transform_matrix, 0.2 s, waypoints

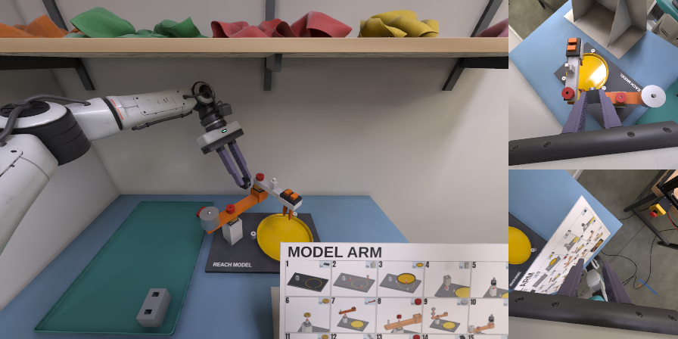R 334 -299 323, 0 -1 -100, -65 -76 1, 40. L 548 197 226, -10 -49 -87, -94 32 -7, 25. Base. Camera 155 29 530, 80 27 -54, 32 -95 0
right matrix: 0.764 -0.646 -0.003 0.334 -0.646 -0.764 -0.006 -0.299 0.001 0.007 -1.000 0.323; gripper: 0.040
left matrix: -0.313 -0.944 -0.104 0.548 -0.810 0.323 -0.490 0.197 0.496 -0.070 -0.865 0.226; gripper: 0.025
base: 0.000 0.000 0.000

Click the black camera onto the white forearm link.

right matrix: 0.763 -0.646 -0.004 0.334 -0.646 -0.763 -0.004 -0.299 0.000 0.006 -1.000 0.323
left matrix: -0.390 -0.911 -0.134 0.559 -0.770 0.402 -0.495 0.154 0.505 -0.090 -0.858 0.255; gripper: 0.000
